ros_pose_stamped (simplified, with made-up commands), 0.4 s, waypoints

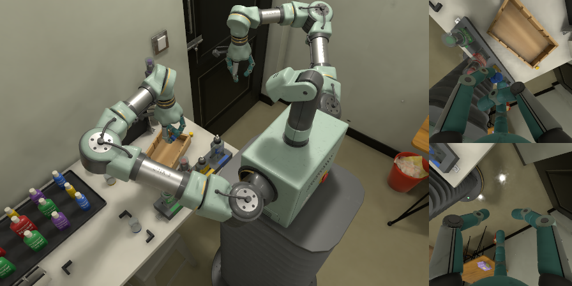R 431 -295 1151, -1 -1 -100, 37 -93 0, 46, tips 0 -31 146, 27 16 146, -27 16 147. L 418 101 1139, -1 0 -100, 100 -9 -1, 25, tips 0 -28 102, 17 -9 150, -12 -5 148. Base. Camera -169 556 1958, 42 -49 -77, -77 -64 -2
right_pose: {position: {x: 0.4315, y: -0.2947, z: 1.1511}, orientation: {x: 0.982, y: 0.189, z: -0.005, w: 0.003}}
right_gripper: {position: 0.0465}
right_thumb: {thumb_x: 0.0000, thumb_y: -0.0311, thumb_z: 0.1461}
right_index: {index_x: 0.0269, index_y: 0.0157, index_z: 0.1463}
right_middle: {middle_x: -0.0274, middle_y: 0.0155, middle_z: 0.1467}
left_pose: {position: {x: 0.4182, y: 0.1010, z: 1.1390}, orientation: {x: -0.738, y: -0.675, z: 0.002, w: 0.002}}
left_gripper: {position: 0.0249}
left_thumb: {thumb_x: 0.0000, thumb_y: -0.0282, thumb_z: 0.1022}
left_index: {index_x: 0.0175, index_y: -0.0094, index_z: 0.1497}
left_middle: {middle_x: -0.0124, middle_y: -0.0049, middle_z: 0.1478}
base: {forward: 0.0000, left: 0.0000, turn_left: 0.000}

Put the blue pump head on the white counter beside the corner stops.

right_pose: {position: {x: 0.4304, y: -0.2945, z: 1.1515}, orientation: {x: 0.982, y: 0.189, z: -0.004, w: 0.002}}
right_gripper: {position: 0.0469}
right_thumb: {thumb_x: 0.0000, thumb_y: -0.0312, thumb_z: 0.1461}
right_index: {index_x: 0.0272, index_y: 0.0158, index_z: 0.1464}
right_middle: {middle_x: -0.0265, middle_y: 0.0160, middle_z: 0.1462}
left_pose: {position: {x: 0.4172, y: 0.1012, z: 1.1393}, orientation: {x: -0.738, y: -0.675, z: 0.001, w: 0.003}}
left_gripper: {position: 0.0101}
left_thumb: {thumb_x: 0.0000, thumb_y: -0.0283, thumb_z: 0.1020}
left_index: {index_x: 0.0135, index_y: -0.0083, index_z: 0.1488}
left_middle: {middle_x: -0.0078, middle_y: -0.0039, middle_z: 0.1467}
base: {forward: 0.0069, left: 0.0822, turn_left: 0.001}
